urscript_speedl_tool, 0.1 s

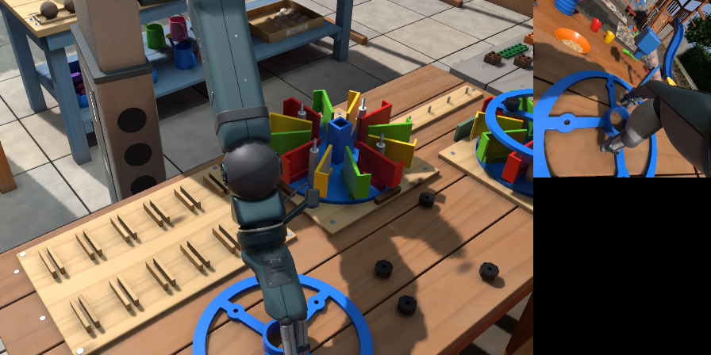R 27 665 466, 0 100 0, 27 0 -96, 80, tips 15 -1 125, 21 94 125, 4 94 125. Base. Camera 680, 0 64 77, 100 0 0

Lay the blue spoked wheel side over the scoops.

speedl(in_tool([0.000, 0.000, 0.000, 0.00, 0.00, 0.00]), a=5)
rq_move(64)
set_thumb([0.000, 0.020, 0.000])
set_index([0.000, -0.026, 0.000])
set_middle([0.000, -0.026, 0.000])
set_base([0.000, 0.000, 0.00])
